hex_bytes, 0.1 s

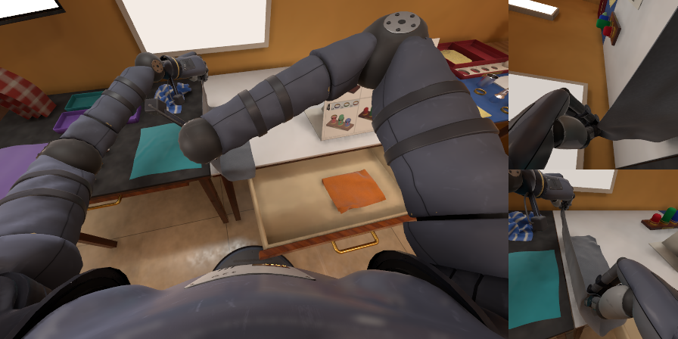R -133 379 320, -41 90 17, 41 1 91, 0, tips 15 44 124, 22 52 126, 5 49 126, -13 47 121, -28 49 109. L -204 377 661, -5 73 68, -89 28 -36, 0, tips 14 -47 123, 22 -52 126, 4 -45 125, -13 -47 122, -28 -49 109. Base. Head -3 58. Camera 1302, 0 85 53, 100 0 0

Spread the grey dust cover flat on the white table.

800800800800800800FFF80080080080080080080080080080080080080080080080E806806800800800FFF800800800800800800800800800800800800800800800800800800800800
